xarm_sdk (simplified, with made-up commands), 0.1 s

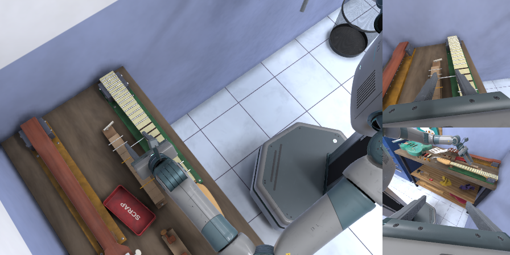R 393 -251 280, 15 73 -67, 96 -28 -9, 128. L 758 250 91, 60 -50 -63, -64 -77 0, 57. Base. Camera 495 630 1318, 8 -35 -93, -98 -22 0
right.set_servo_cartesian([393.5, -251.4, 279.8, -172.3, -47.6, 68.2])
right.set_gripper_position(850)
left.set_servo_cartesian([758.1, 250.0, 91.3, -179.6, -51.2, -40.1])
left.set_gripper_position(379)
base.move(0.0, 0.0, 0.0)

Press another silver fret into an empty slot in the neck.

right.set_servo_cartesian([393.6, -251.5, 279.8, -172.3, -47.5, 68.2])
left.set_servo_cartesian([720.2, 221.6, 88.4, -180.0, -51.3, -40.1])
left.set_gripper_position(312)
